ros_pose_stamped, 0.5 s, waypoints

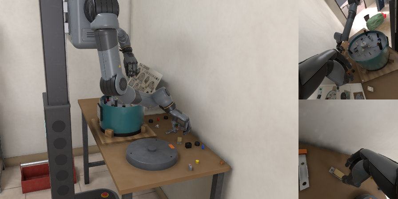R 486 -163 61, 0 -1 -100, 86 -51 1, 29, tips 17 24 124, 26 70 125, 6 70 124, -13 41 67. L 332 250 274, 1 0 -100, -17 99 0, 17, tips 17 -30 123, 25 -64 124, 6 -63 124, -13 -40 66. Base. Camera -178 -1300 682, 37 87 -33, 93 -37 5
right_pose: {position: {x: 0.4855, y: -0.1627, z: 0.0612}, orientation: {x: 0.869, y: 0.494, z: 0.000, w: 0.004}}
right_gripper: {position: 0.0293}
right_thumb: {thumb_x: 0.0169, thumb_y: 0.0241, thumb_z: 0.1237}
right_index: {index_x: 0.0256, index_y: 0.0696, index_z: 0.1245}
right_middle: {middle_x: 0.0056, middle_y: 0.0701, middle_z: 0.1242}
right_ring: {ring_x: -0.0131, ring_y: 0.0406, ring_z: 0.0669}
left_pose: {position: {x: 0.3318, y: 0.2497, z: 0.2736}, orientation: {x: -0.084, y: 0.996, z: 0.000, w: 0.003}}
left_gripper: {position: 0.0171}
left_thumb: {thumb_x: 0.0169, thumb_y: -0.0299, thumb_z: 0.1232}
left_index: {index_x: 0.0250, index_y: -0.0637, index_z: 0.1242}
left_middle: {middle_x: 0.0056, middle_y: -0.0634, middle_z: 0.1242}
left_ring: {ring_x: -0.0131, ring_y: -0.0400, ring_z: 0.0664}
base: {forward: 0.0000, left: 0.0000, turn_left: 0.000}

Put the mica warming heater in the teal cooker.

right_pose: {position: {x: 0.4916, y: -0.1552, z: 0.0173}, orientation: {x: 0.871, y: 0.491, z: 0.004, w: 0.000}}
right_gripper: {position: 0.0291}
right_thumb: {thumb_x: 0.0168, thumb_y: 0.0240, thumb_z: 0.1233}
right_index: {index_x: 0.0255, index_y: 0.0698, index_z: 0.1244}
right_middle: {middle_x: 0.0056, middle_y: 0.0696, middle_z: 0.1241}
right_ring: {ring_x: -0.0132, ring_y: 0.0406, ring_z: 0.0670}
left_pose: {position: {x: 0.3317, y: 0.2498, z: 0.2739}, orientation: {x: -0.084, y: 0.996, z: 0.001, w: 0.003}}
left_gripper: {position: 0.0172}
left_thumb: {thumb_x: 0.0170, thumb_y: -0.0299, thumb_z: 0.1232}
left_index: {index_x: 0.0248, index_y: -0.0636, index_z: 0.1242}
left_middle: {middle_x: 0.0056, middle_y: -0.0635, middle_z: 0.1241}
left_ring: {ring_x: -0.0132, ring_y: -0.0400, ring_z: 0.0665}
base: {forward: -0.0001, left: 0.0000, turn_left: 0.001}
